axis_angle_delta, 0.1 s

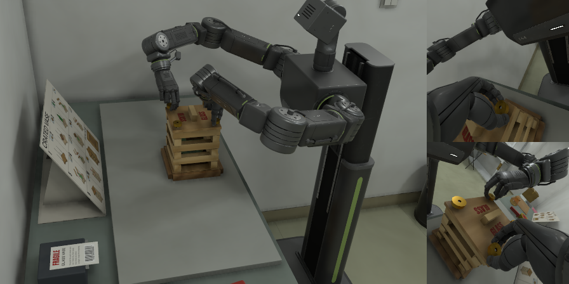R 525 -101 1057, 0 0 -100, -24 97 0, 22, tips 13 20 105, 20 54 106, 6 56 106, -8 34 55, -18 33 50. L 404 20 1058, 0 0 -100, 49 87 0, 24, tips 13 -20 105, 20 -57 105, 5 -56 105, -9 -35 47, -18 -35 43. Base. Camera 770 1274 1788, -24 -82 -53, -97 25 5

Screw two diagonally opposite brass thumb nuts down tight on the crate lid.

right position: 0.1 -0.1 -0.1; rotation: -0.03 0.01 -1.00 12.1; gripper: 0.7; thumb: 0.0 0.7 -0.2; index: -0.1 -0.4 -0.1; middle: -0.1 -0.3 -0.2; ring: 0.0 0.0 -0.1; little: 0.0 0.0 -0.2
left position: 0.0 0.0 0.2; rotation: 0.01 -0.01 1.00 28.3; gripper: 2.9; thumb: 0.0 0.2 0.0; index: 0.0 -0.4 0.0; middle: 0.0 -0.3 0.0; ring: 0.0 -0.1 0.0; little: 0.0 0.0 0.0
base: 0.0 0.0 0.0
